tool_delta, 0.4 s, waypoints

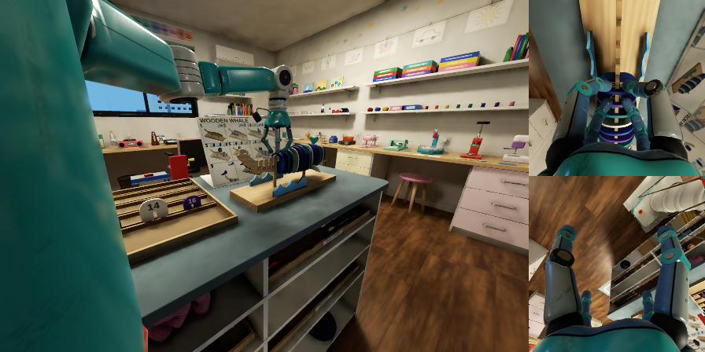R 353 -90 -64, 0 100 0, -62 0 78, 126, tips 0 -73 123, 72 0 123, 0 72 123, -72 0 123. L 44 94 597, 1 100 -1, -100 1 5, 25, tips 0 20 123, 19 0 123, 0 -18 122, -19 0 122. Base. Head 52 17. Camera 1089, 0 30 95, 100 0 0

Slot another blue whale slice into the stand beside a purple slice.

R499500500 L511519470499499501506t500500500i500500499m500494502r495500503 B500500500
